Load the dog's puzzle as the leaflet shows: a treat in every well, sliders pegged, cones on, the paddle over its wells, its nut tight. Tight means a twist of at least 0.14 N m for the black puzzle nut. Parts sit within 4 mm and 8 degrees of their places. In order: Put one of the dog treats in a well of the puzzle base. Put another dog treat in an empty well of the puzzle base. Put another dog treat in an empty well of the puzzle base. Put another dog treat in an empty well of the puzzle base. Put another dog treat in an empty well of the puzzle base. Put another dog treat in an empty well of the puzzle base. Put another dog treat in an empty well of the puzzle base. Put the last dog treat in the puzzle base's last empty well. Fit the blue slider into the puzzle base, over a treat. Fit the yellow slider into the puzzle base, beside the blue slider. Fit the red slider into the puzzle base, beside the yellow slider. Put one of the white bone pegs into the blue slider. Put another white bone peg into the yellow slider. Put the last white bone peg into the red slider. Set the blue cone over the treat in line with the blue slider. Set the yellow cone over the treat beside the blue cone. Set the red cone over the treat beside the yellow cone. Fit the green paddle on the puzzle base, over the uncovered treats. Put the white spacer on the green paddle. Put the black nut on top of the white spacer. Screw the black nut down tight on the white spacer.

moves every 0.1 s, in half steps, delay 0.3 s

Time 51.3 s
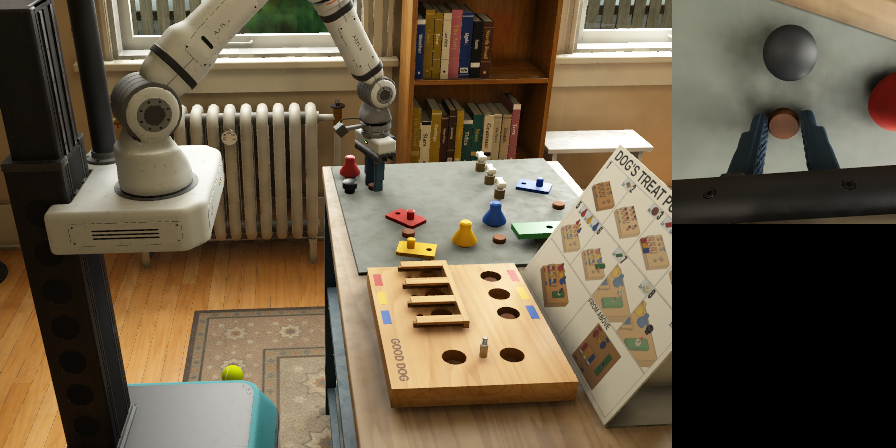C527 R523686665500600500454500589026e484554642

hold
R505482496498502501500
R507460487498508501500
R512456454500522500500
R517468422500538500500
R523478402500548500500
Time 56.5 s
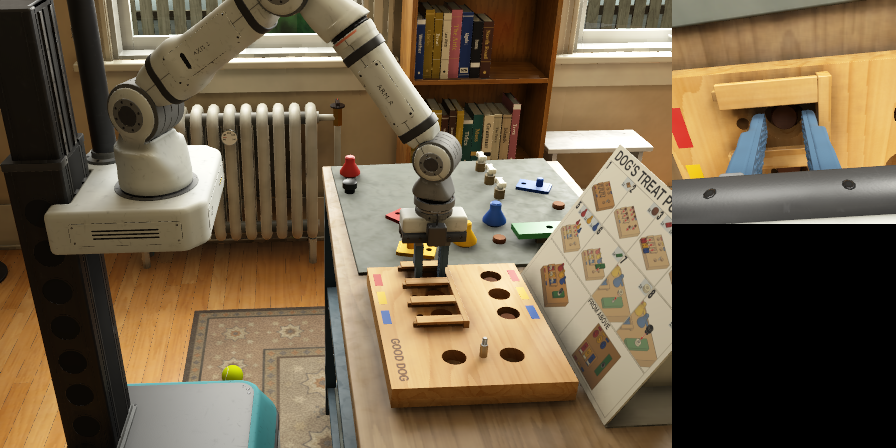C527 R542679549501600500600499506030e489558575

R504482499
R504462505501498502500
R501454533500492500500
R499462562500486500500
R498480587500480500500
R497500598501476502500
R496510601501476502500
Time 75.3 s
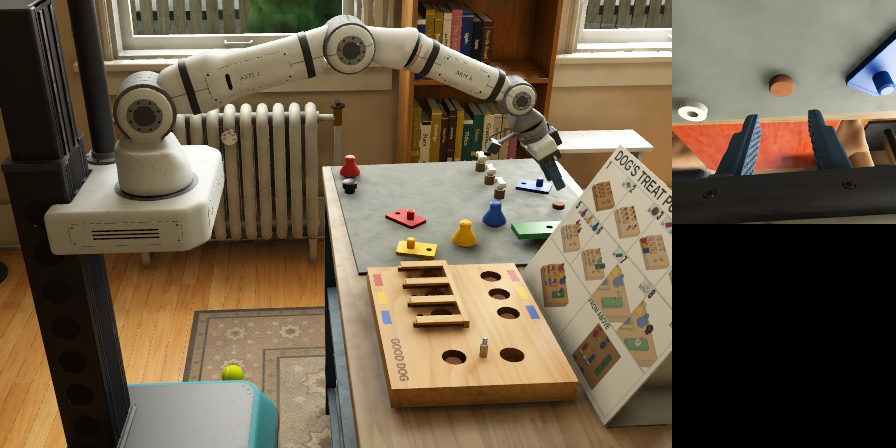C527 R622672638550586507485500599041e512595622

R541542503502500496500
R545534505501500494500
R546522506499500493500
R545500508
hold
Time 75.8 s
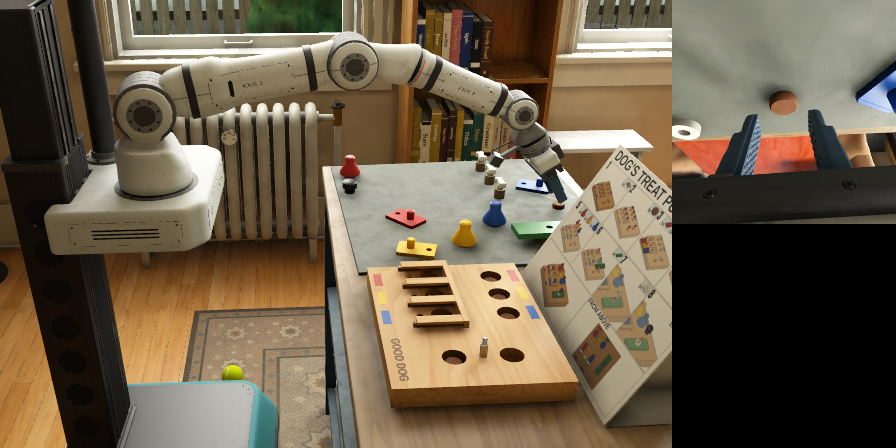C527 R624681638550587507485500599041e514603621

R538478505502500493500
hold
hold
R535480505501500494481
hold
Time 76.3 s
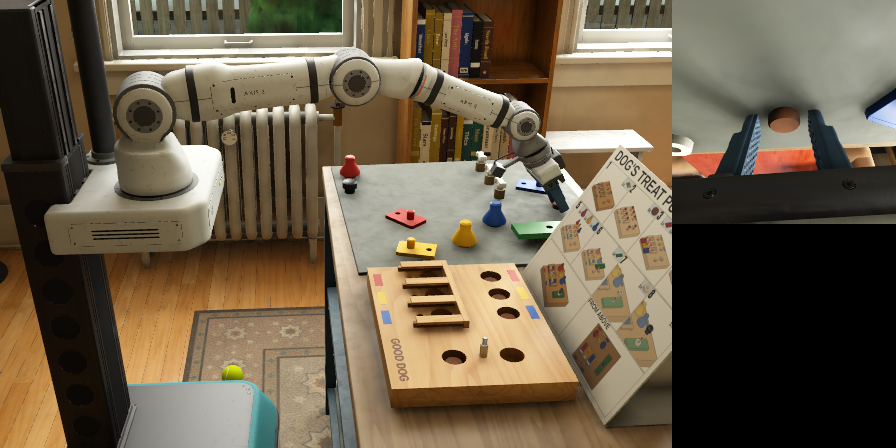C527 R626685638550586507485500599041e515611622

hold
hold
hold
hold
hold
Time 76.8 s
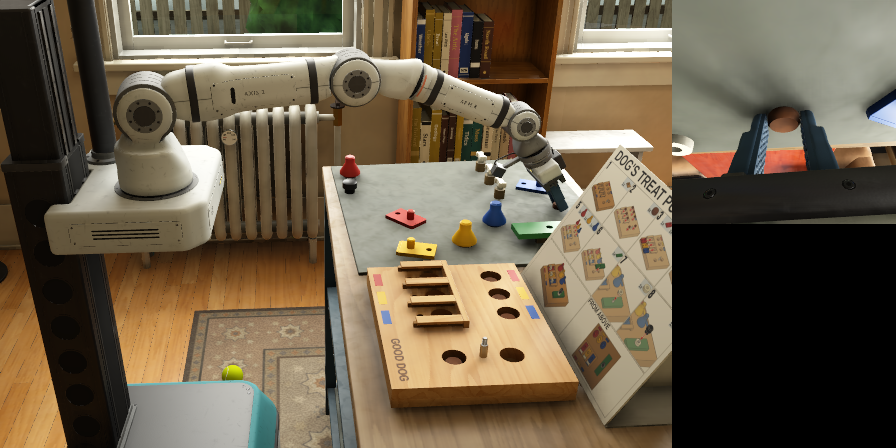C527 R626685638550586507485500599026e515611622

hold
hold
hold
R533480506
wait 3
R526462500
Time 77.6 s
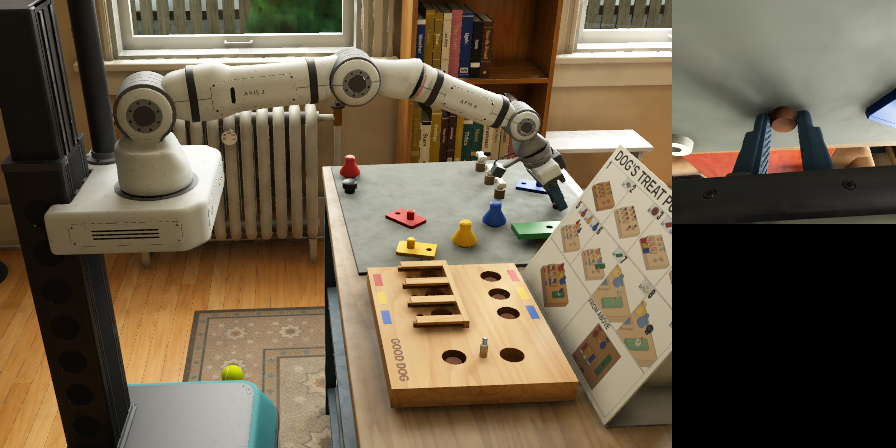C527 R626685639550586507485500599023e515611622

R512446490500502497500
R483448460500506503500
R456464433500508503500
R442476416500510503500
R437480412500512503500
R438486411500512503500
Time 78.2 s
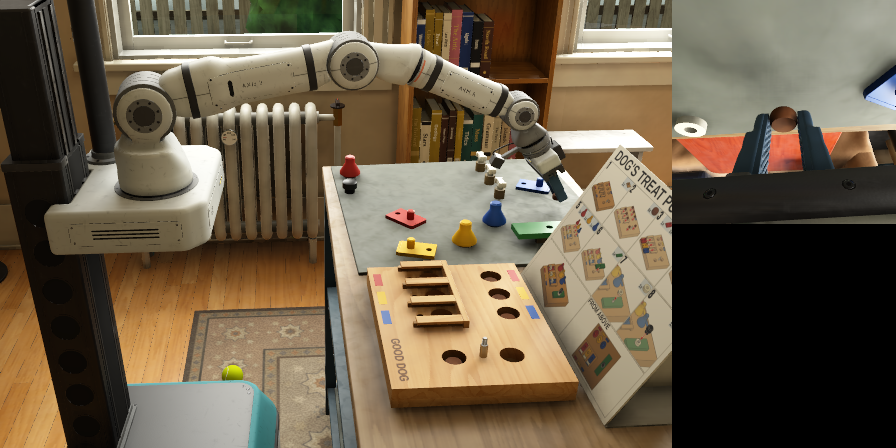C527 R623678635550586506487500599023e514600620

R437486409500512503500
R437486409500512503500
R439486408498512501500
R442490406498514501500
R446490405501514502500
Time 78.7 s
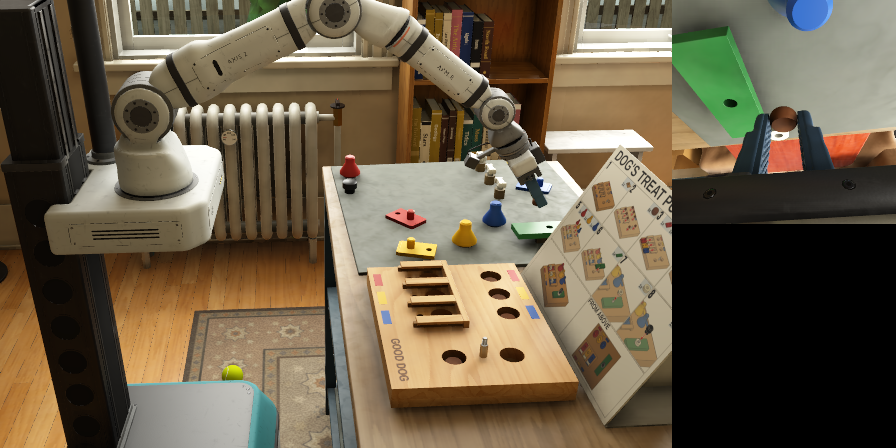C527 R605671612550586502497500600023e505573609

R451492401501512502500
R457492399498512501500
R460496399498512501500
R464498398500512500500
R471500395501512502500
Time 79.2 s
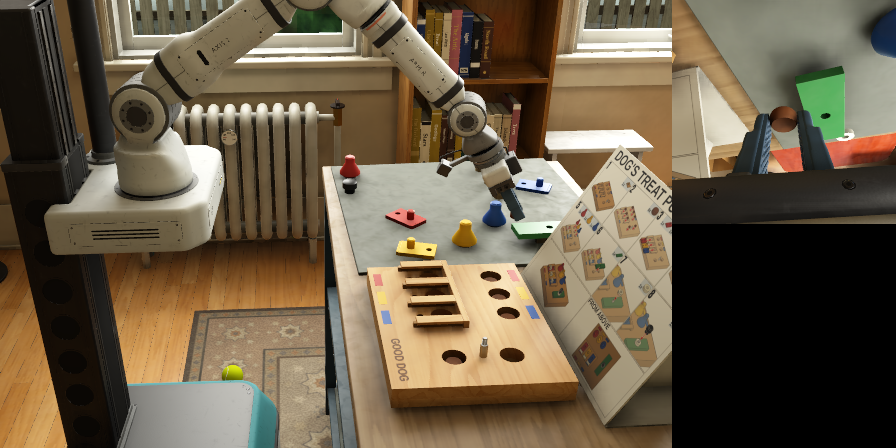C527 R589667587550586496509499600023e497559597

R476502394501512502500
R481504394500514500500
R485506392500514500500
R489508391500512500500
R492512388500512500500
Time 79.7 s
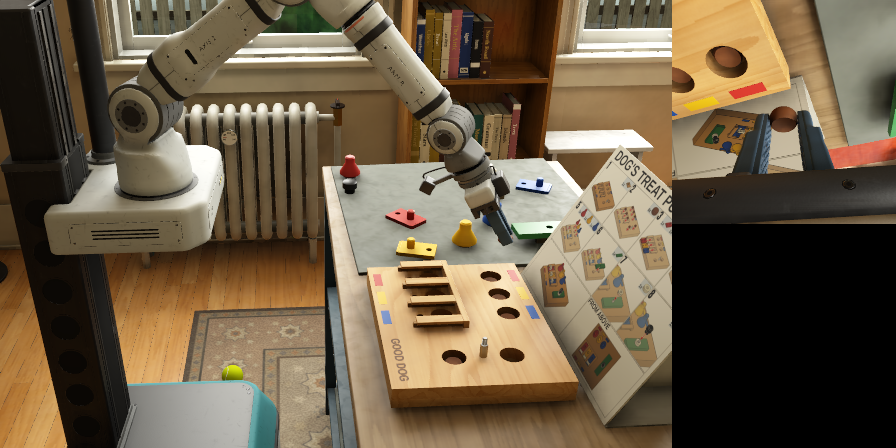C527 R578666559549586491519499598023e491556584

R496512387498512501500
R499514388498512501500
R499516388500512500500
R499516388500512500500
R498514389500512500500
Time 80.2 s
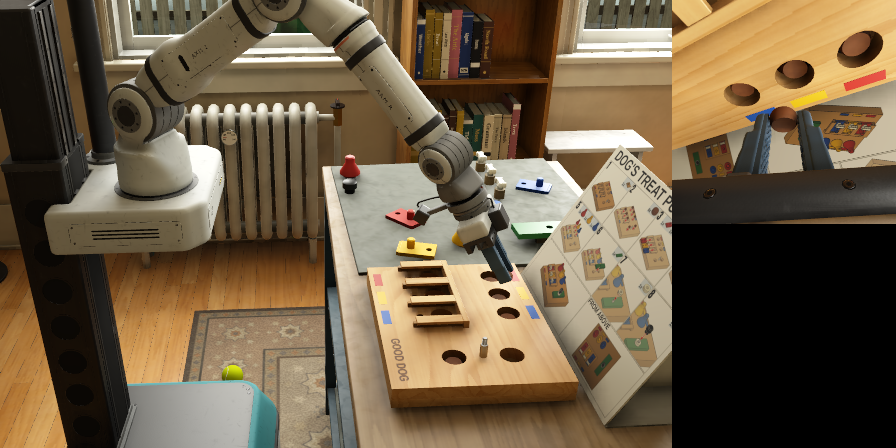C527 R572669529548586485531499595023e489560570

R497514394498512501500
R498514414498510501500
R501510440500508500500
R506506469
hold
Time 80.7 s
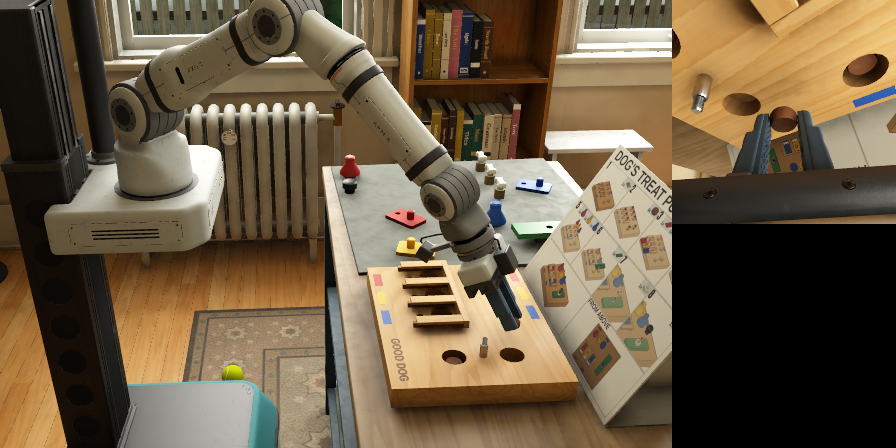C527 R569672499546586480541500591023e488570555

R507502499
hold
hold
hold
hold
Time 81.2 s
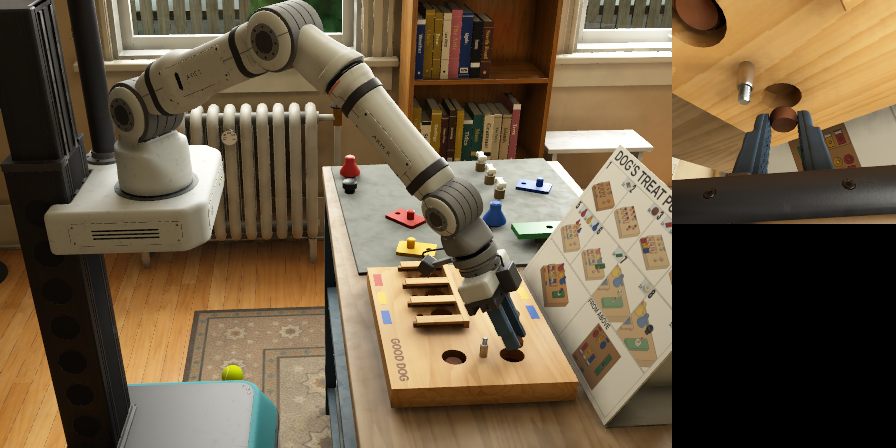C527 R568673492545586478544500590023e488574552

R509502498
hold
R507502499
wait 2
R504512499
R504522499
R504526499
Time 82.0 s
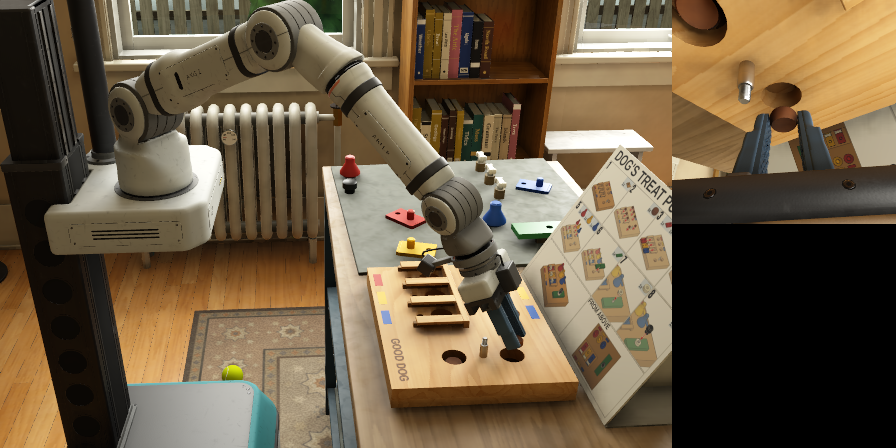C527 R568673492545586478544500590023e488574552

R507522499
R507514499
hold
hold
R507502499500500500508
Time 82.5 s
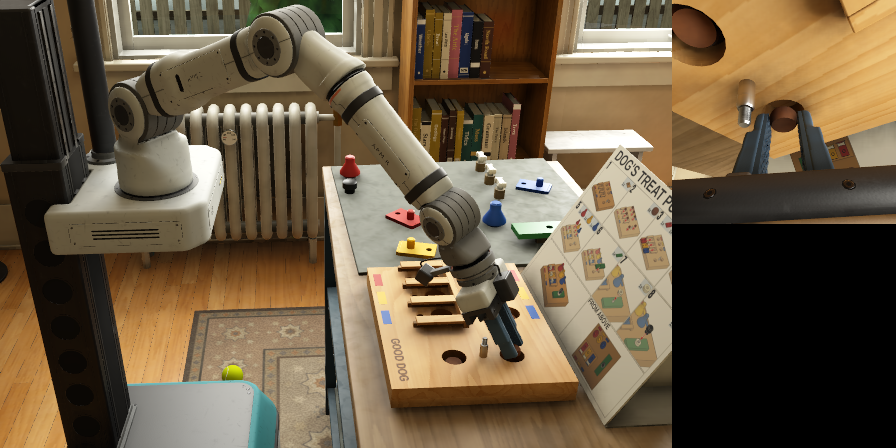C527 R568678492545586478544500590023e488576551

hold
hold
hold
R509502498
hold
hold
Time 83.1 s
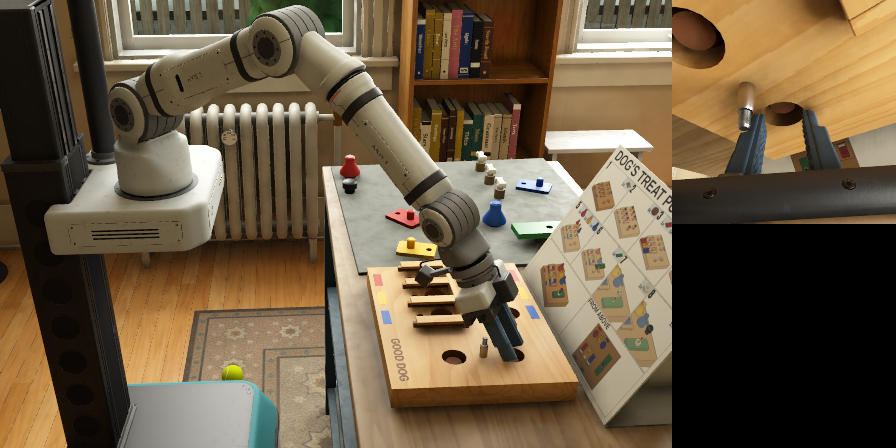C527 R568678492545586478545500590031e488576551

hold
R508480504501498502500
R510460515
R521458548500494500500
R530474581500490500500
R536488599501488502500
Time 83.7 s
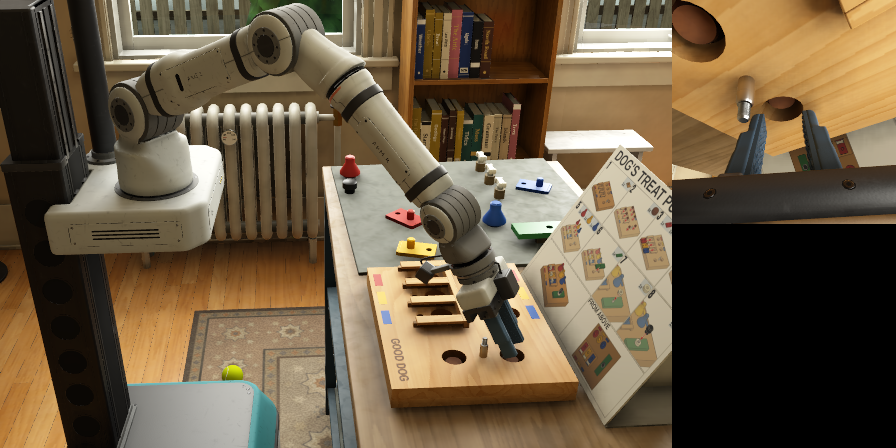C527 R568675492545586478544500590031e488575551

R536494605501486502500
R537498606500486500500
R537500606500486500500
R537500606501486502500
R538498608501486502500
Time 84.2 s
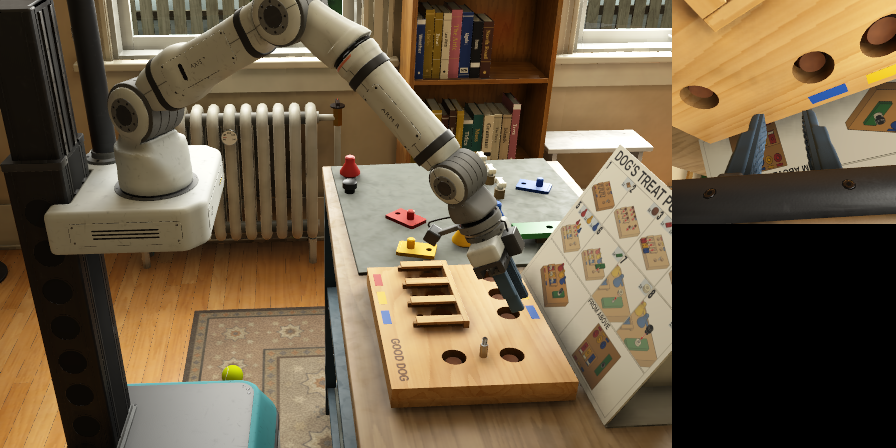C527 R574669512547586482536500593031e490567562

R537498609500486500500
R537500609500486500500
R535500608501486502500
R535500608501486502500
R535498608502488499500
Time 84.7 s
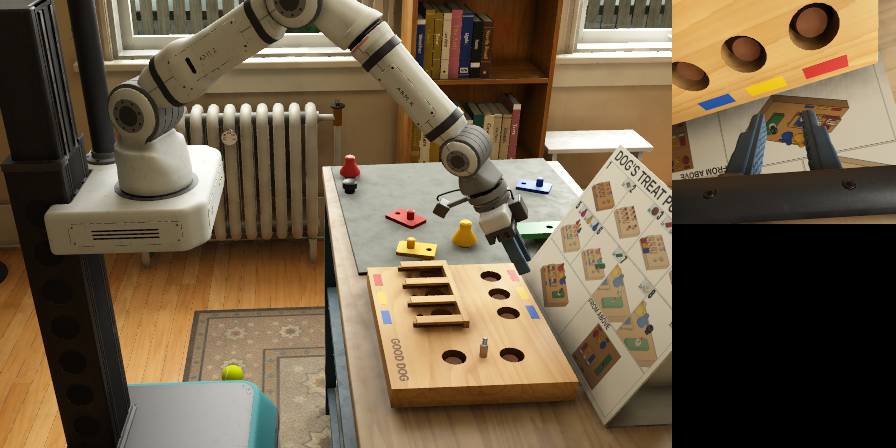C527 R583668543549586488523501597031e494563575

R535498608502488499500
R535500608501486502500
R535500608501486502500
R534500609500486500500
R534500609500486500500
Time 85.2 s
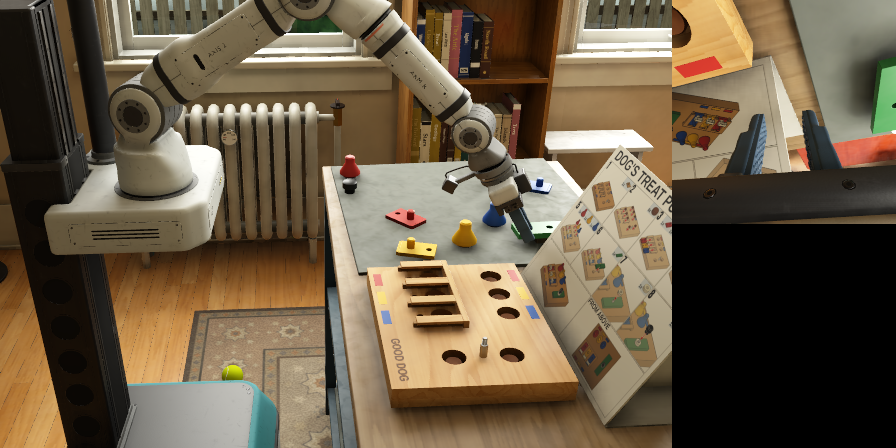C527 R591667571550586494512500599031e497562589

R534500609500486500500
R535500608500486500500
R535500608500488500500
R535500608501488502500
R537500606503486500500
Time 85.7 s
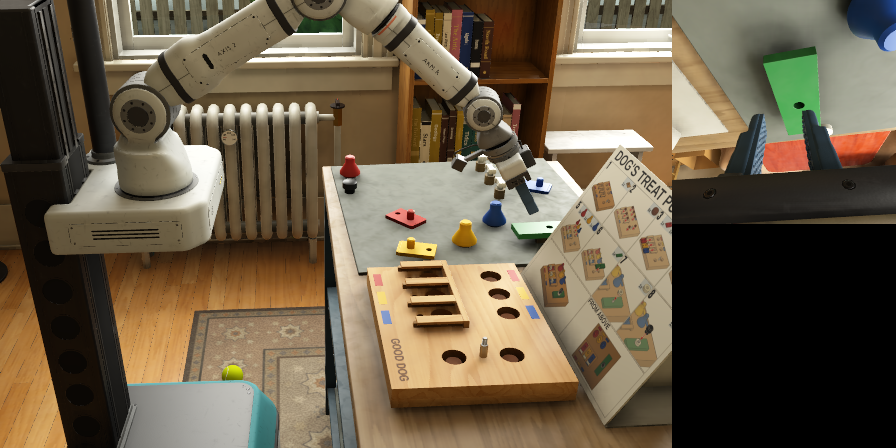C527 R598667597550587499501501600031e501565602

R537500606502486499500
R535502608500486500500
R537500609500486500500
R537500606500486500500
R539502605502488499500
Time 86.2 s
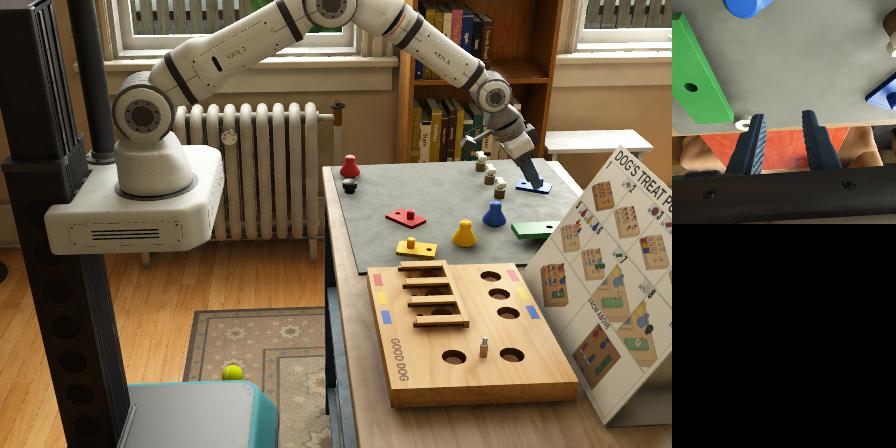C527 R607666628550587506488500599031e504572615

R540508607502488499500
R539518599500488500500
R531530570500492500500
R524536540502496499500
R518524516
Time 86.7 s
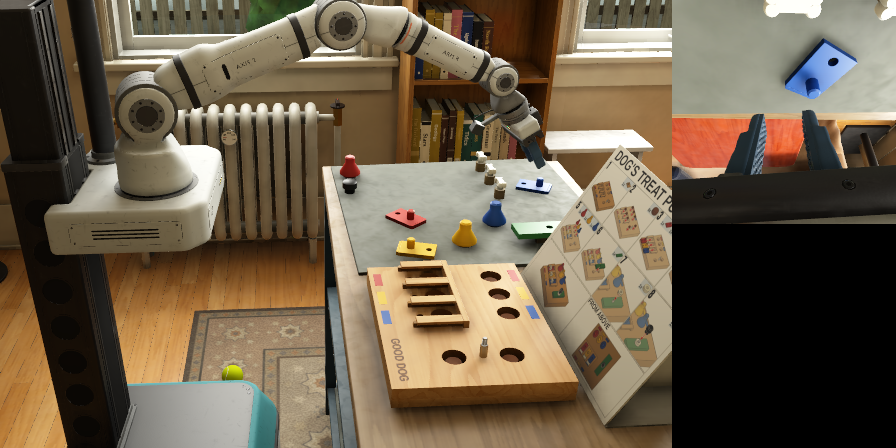C527 R615666656548587512476500597031e508585628

hold
hold
hold
hold
hold
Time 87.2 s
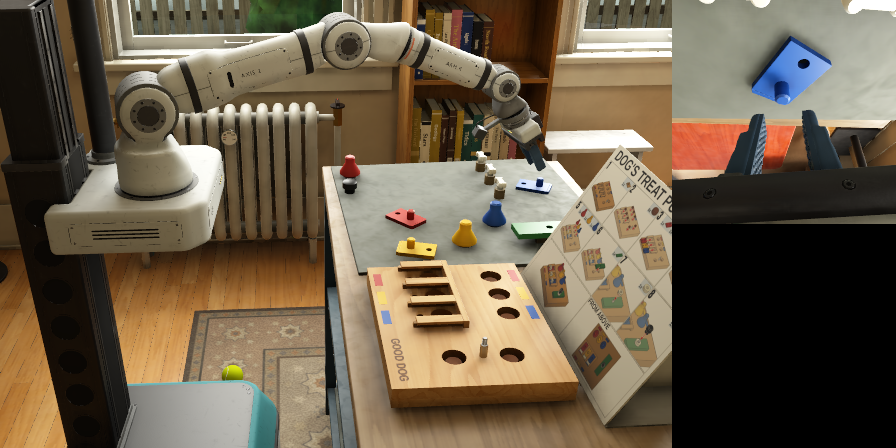C527 R617671663548586514473500596031e510596632

hold
R510504502
hold
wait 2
R522522505499498498500
R535536508
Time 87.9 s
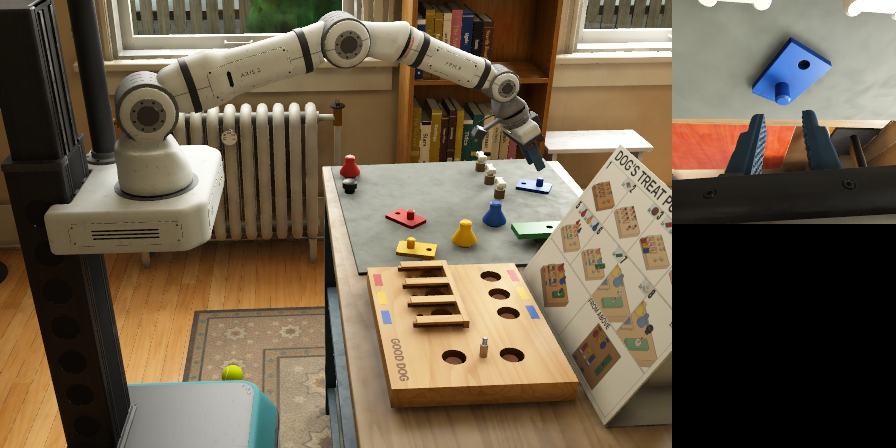C527 R617671663549586514473500596031e510595632

R542542510500498497500
R542526510502500496500
R536504510
hold
hold
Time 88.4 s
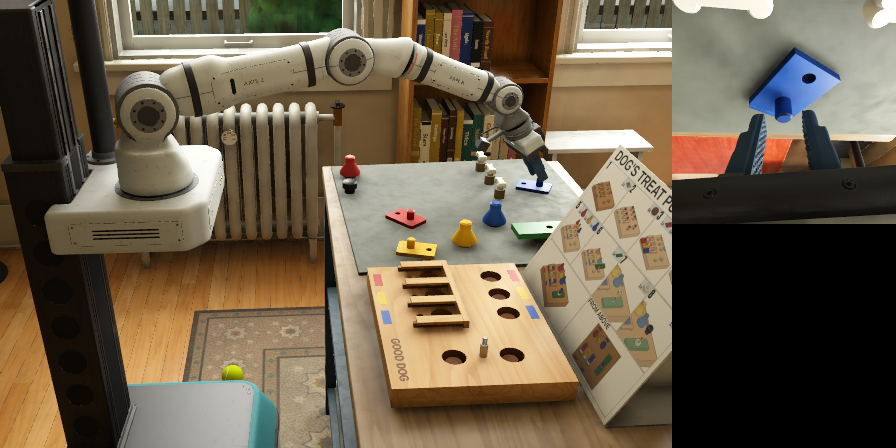C527 R620680664548586514472500596031e512604633

hold
hold
R529484507501500494469
hold
hold
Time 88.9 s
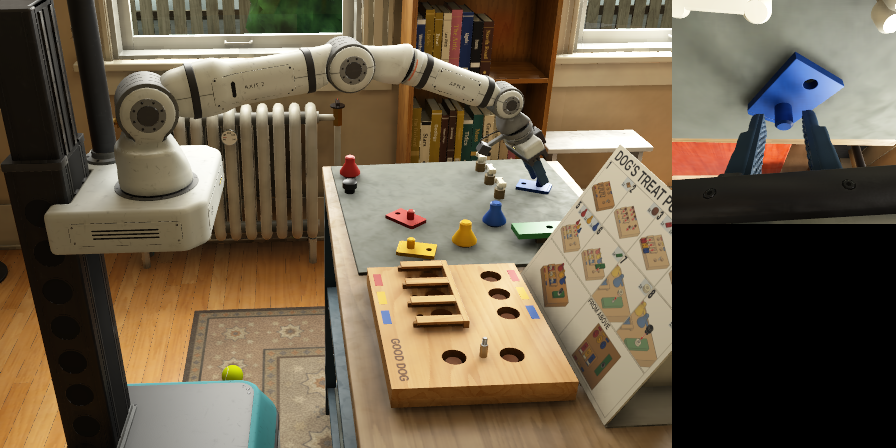C527 R620681664548586514472500596031e512608633

hold
hold
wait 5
R529488507
hold
hold
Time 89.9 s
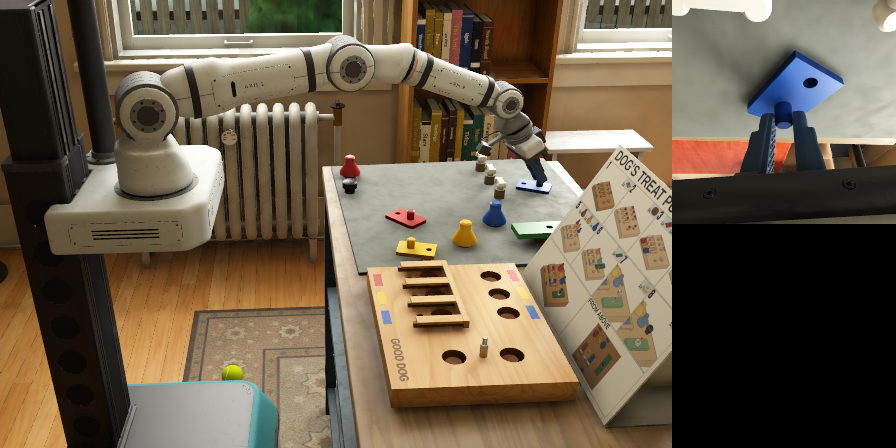C527 R621681664549586514472500596015e512607633

hold
R524466504500500497500
R518444501
R502424483500498500500
R483420463500496503500
R465434438500494503500
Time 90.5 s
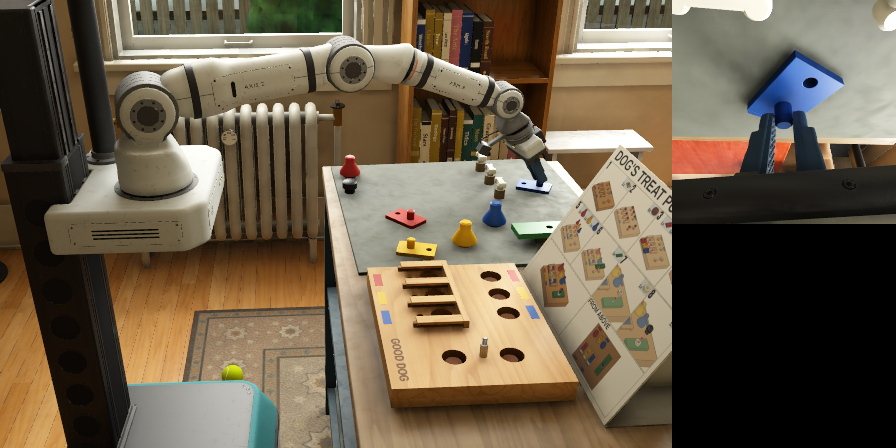C527 R621681664549586514472500596015e512607633

R450460419500494503500
R446484410500492503500
R445498406500490503500
R445506406500490503500
R445506406500492503500
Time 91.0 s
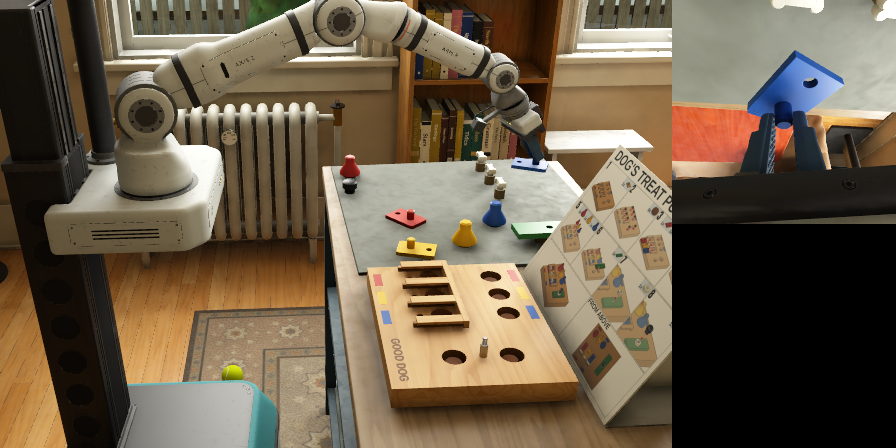C527 R612662652548586516468500595015e507580625

R444506409501492502500
R446504407500490500500
R446504407500490500500
R446504407498492501500
R446504407500492503500
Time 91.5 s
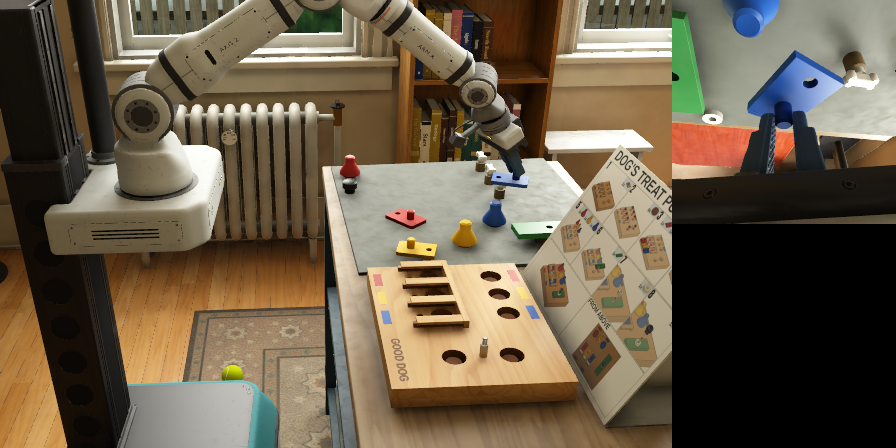C527 R595661627546586520460500592015e499562611

R445502406501490502500
R445502406500490500500
R445504406500492500500
R445504406498492501500
R446504405498490501500
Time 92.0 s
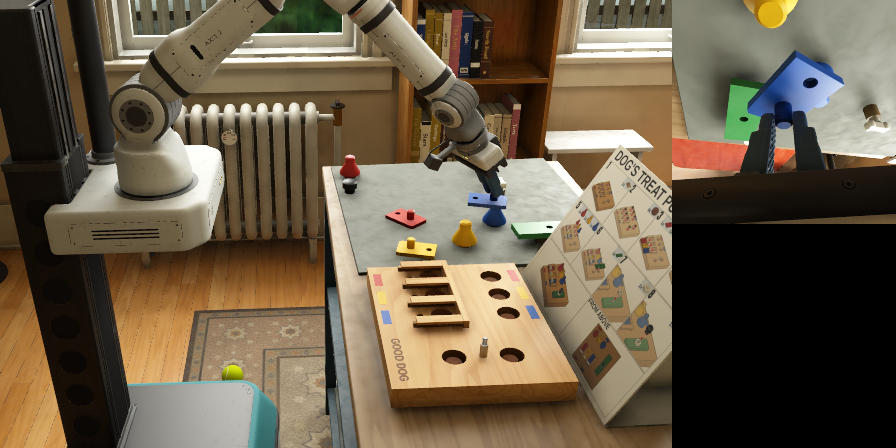C527 R579662602544586524453500588015e491553597

R445502406500490500500
R443504404501492502500
R445504403500492503500
R443504404498490501500
R443502404500490500500
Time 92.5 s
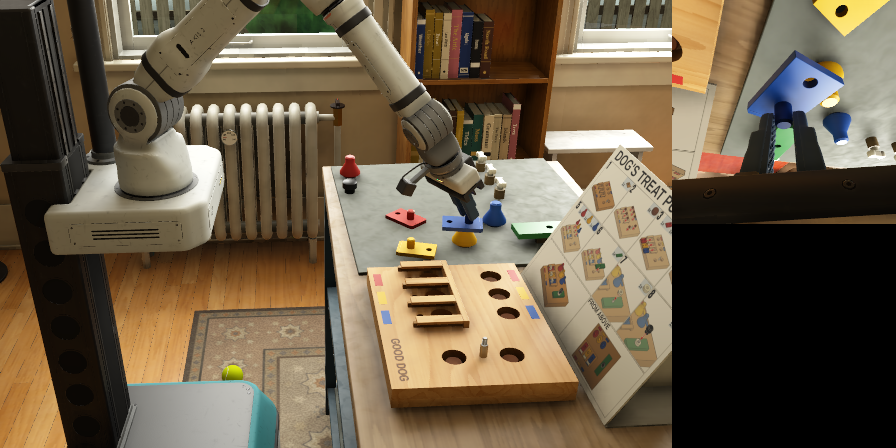C527 R562662577543586527445501584015e484548583

R442502403500492500500
R442504403500492500500
R443506404500492503500
R443504404500492503500
R443506404500490500500
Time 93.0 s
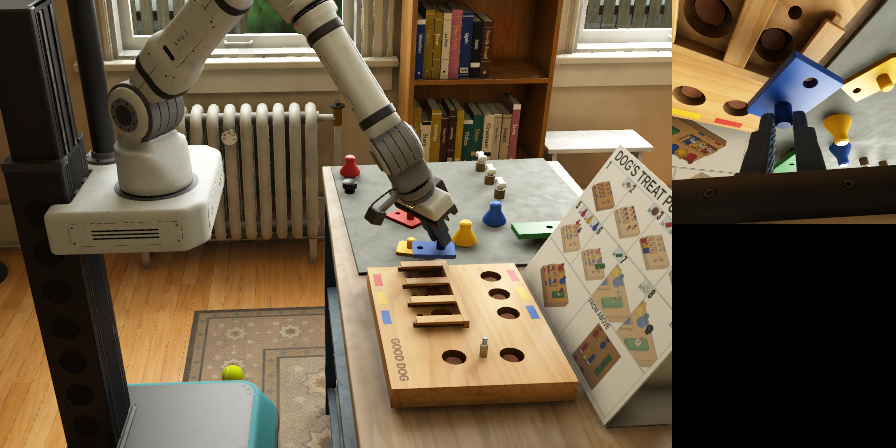C527 R547663554540586530439500579015e476547568

R443512404500490500500
R447520412500492500500
R463530438
R480538465498498501500
R496528485
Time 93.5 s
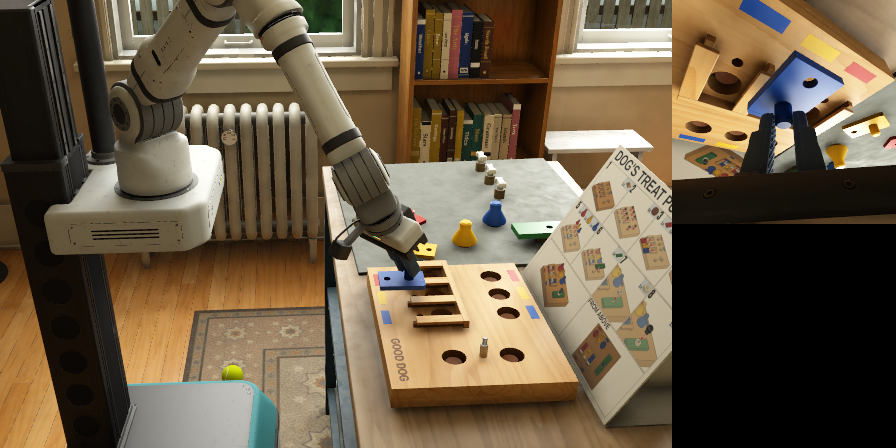C527 R529664527537586534432500574015e468551554

hold
R503502497
hold
hold
hold
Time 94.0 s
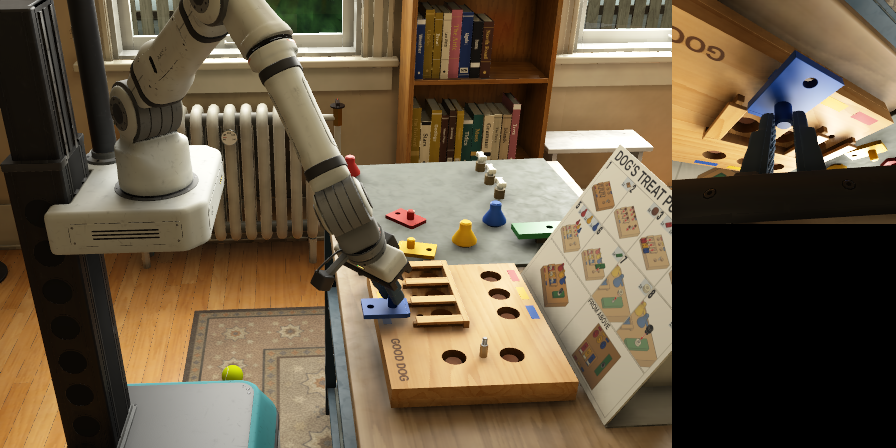C527 R523670518536587534431500572015e467555547

R503502497
R503500497
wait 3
R502516499
R503528500
R506528501
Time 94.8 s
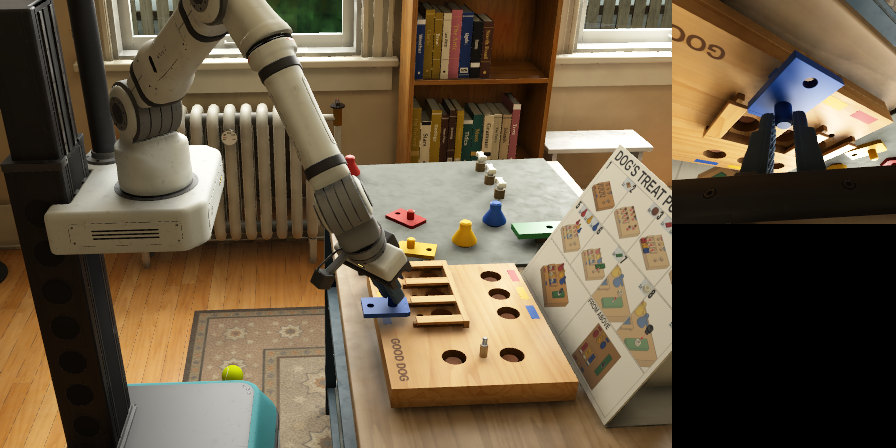C527 R523669518536587534431500572015e467555547

R511518501
R518510501
R523506500
hold
R509506498
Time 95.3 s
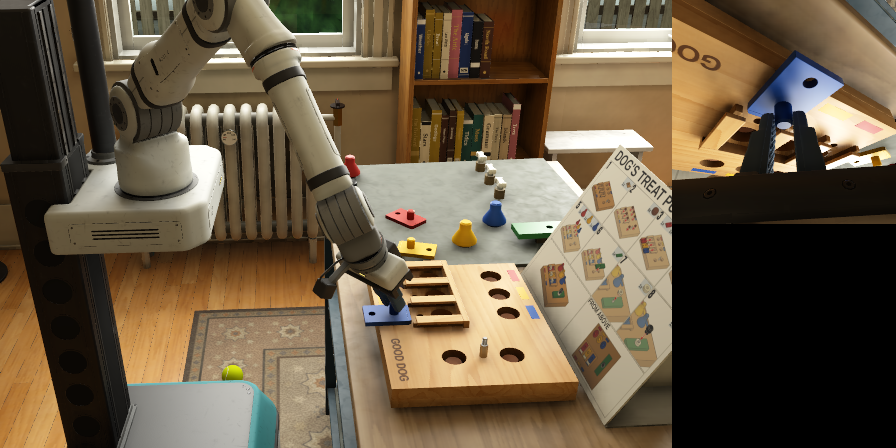C527 R524674519536587534431500572015e468557546

hold
hold
R523506500
R542506502
R557506503
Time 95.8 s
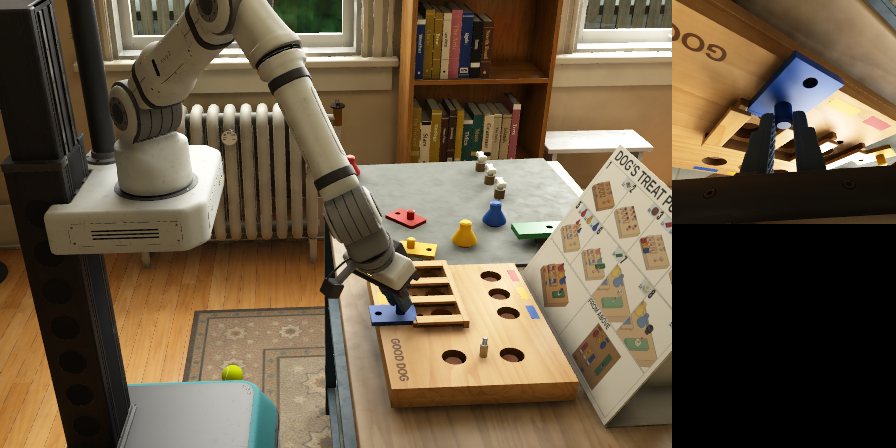C527 R526674519536587534431500572015e470558546

R558506502
R555506502
R548506502
R537506501
R526506500
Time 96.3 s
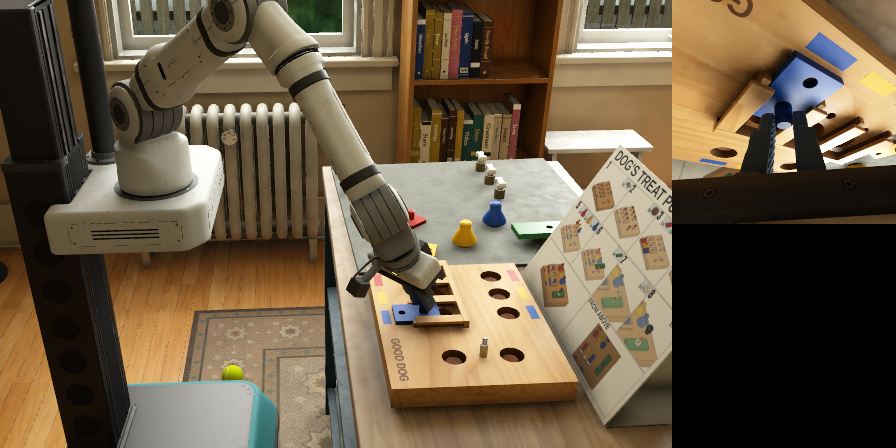C527 R537674519536587534431500572015e475562547

R516506500
R509506498
hold
hold
R504506499500500500510
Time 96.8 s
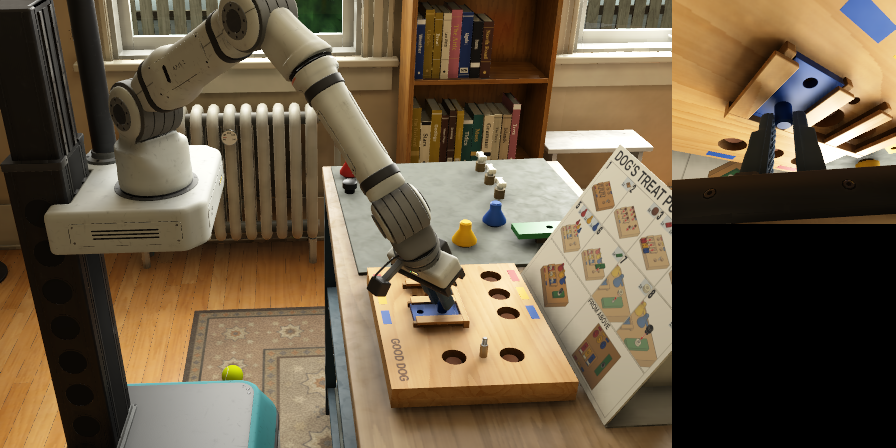C527 R544674520536587534431500572015e478565548

hold
hold
hold
hold
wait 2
R502480499501500502507
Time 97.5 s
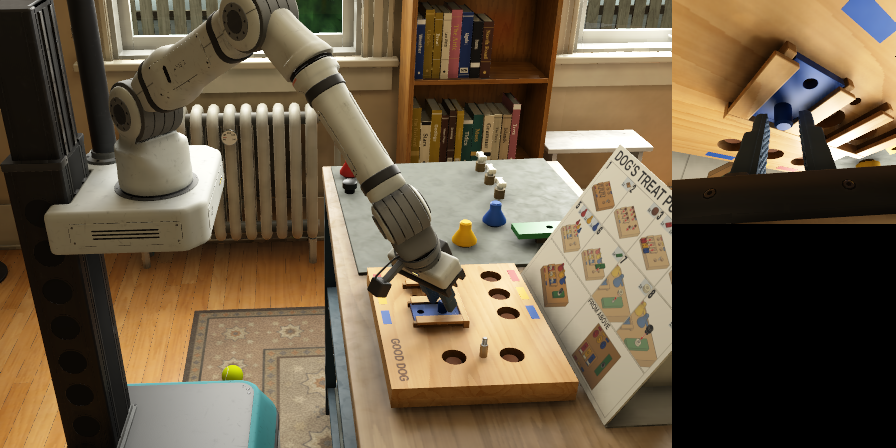C527 R544674520536587534431501572025e478566548

R502458506
R499458537495498507500
R495474571489494512500
R496492593484494515500
R494508600484494515500
R493516603484492515500
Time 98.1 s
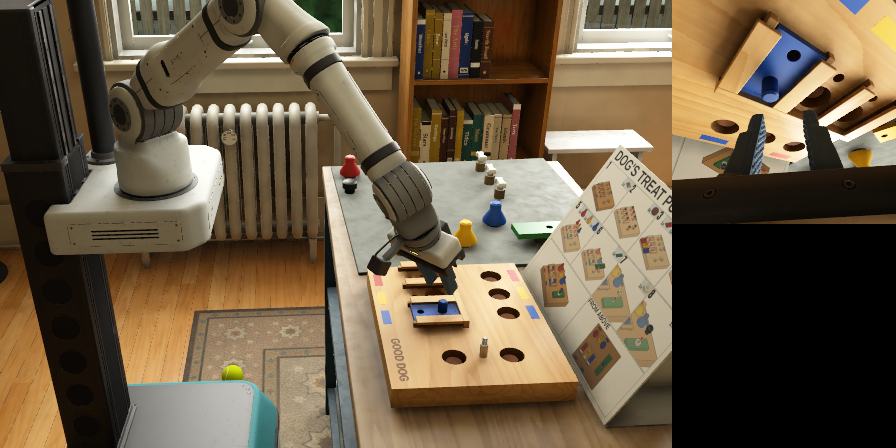C527 R543667525533588533430500572032e477560552

R495516602483492517500
R494516600483494517500
R492516602484494515500
R493514603484494515500
R495514602484494515500
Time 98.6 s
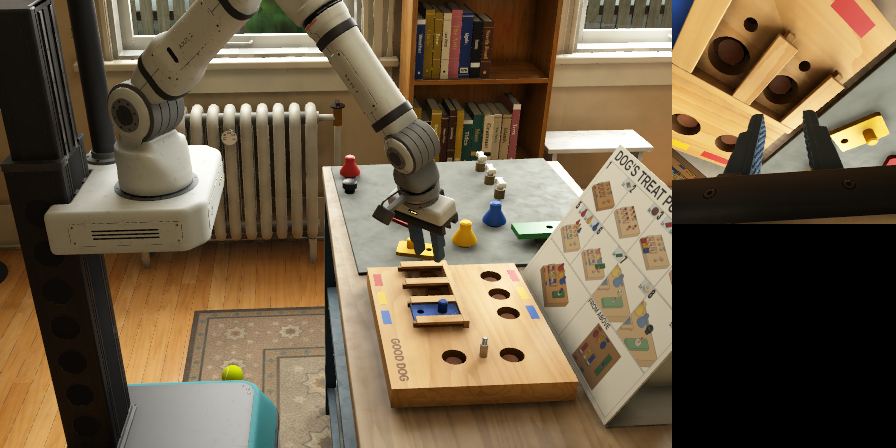C527 R542668550520596521426501567032e480550570

R494514600484494515500
R494514595483494514500
R498510577486494511500
R500508551491496508500
R502506524
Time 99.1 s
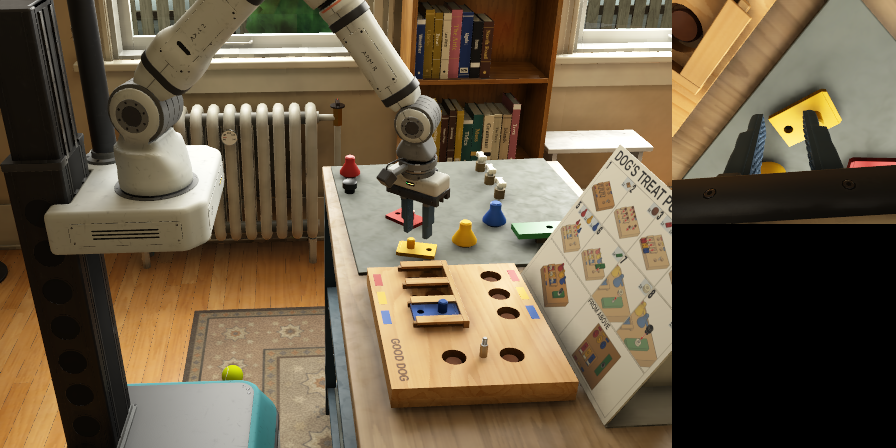C527 R539671580505600505422500563032e484546589

hold
hold
hold
R506502501
hold
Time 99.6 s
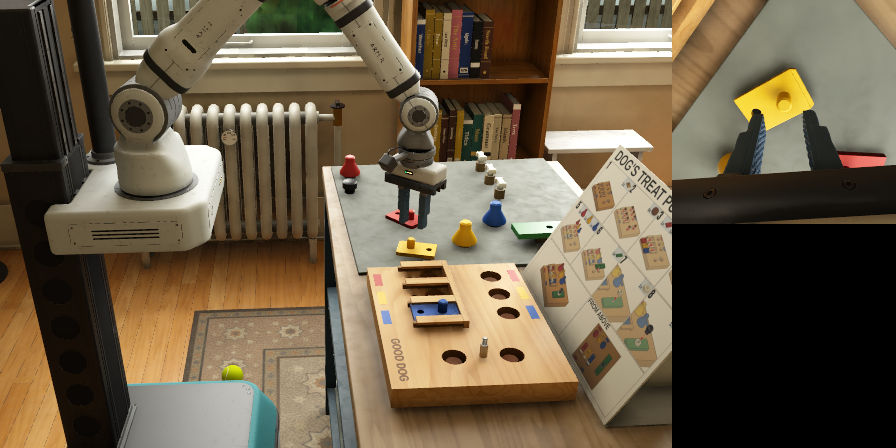C527 R538672589500600499421501561032e485547598

R507502502
hold
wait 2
R500524497501496502500
R499546496501492502500
R500554497
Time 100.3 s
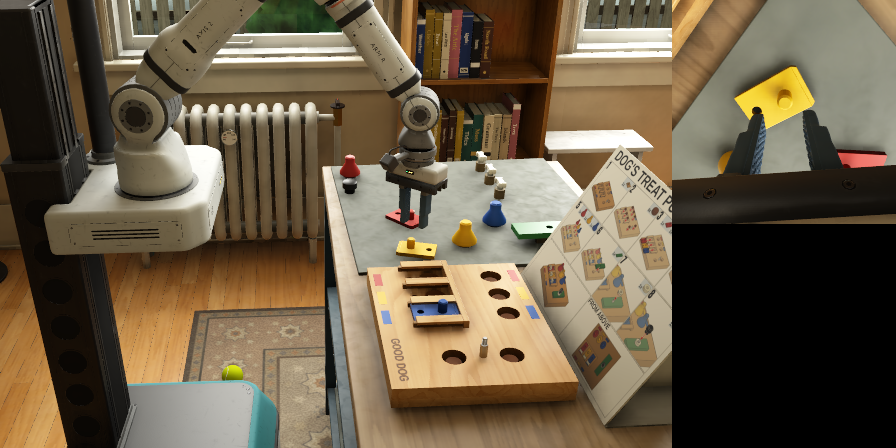C527 R539672589500600500421501561032e486547598

R502546499
R504526499
R504512499
hold
hold
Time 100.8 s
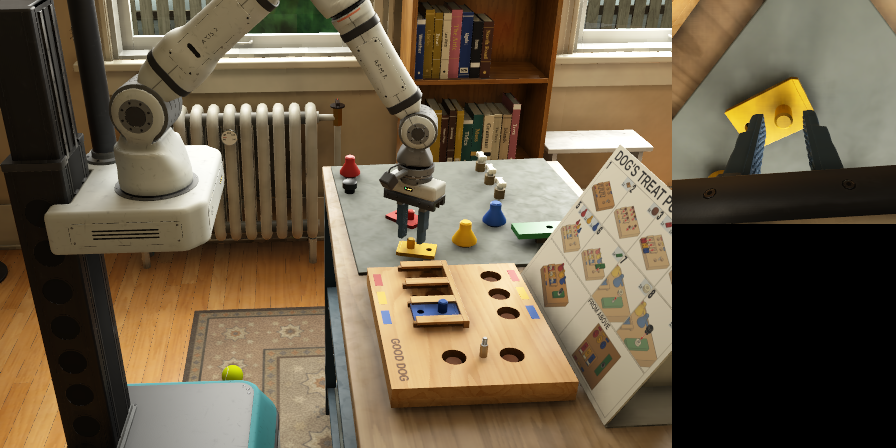C527 R538682589500600500419500558032e490552597

R504502499500500500468
hold
hold
hold
hold
hold
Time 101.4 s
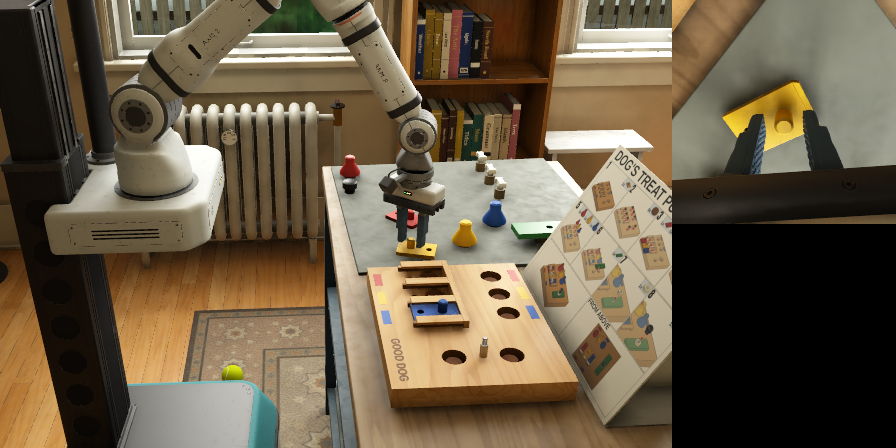C527 R538683589500600500419500558029e491552596

hold
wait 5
R503482497
R502458496500506500500
R497436484500524500500
R496434470500542500500
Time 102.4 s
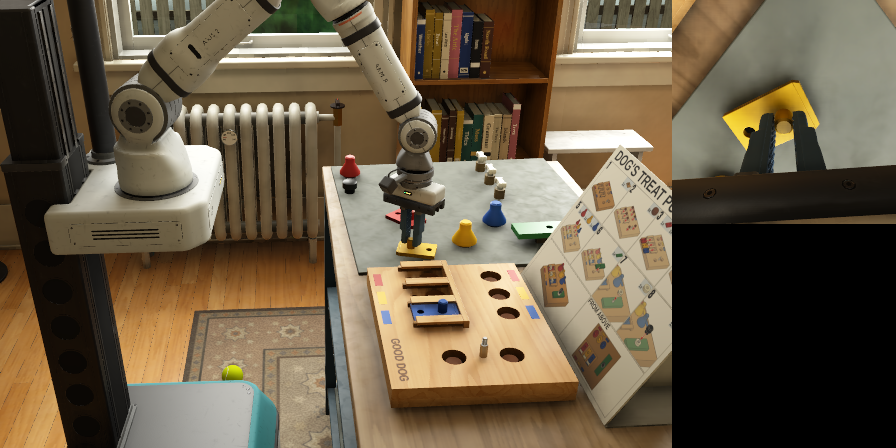C527 R538683589500600500419500558015e491552596

R493454459498558501500
R492482455500566503500
R492498452501568502500
R492500452500570500500
R491498453498570501500
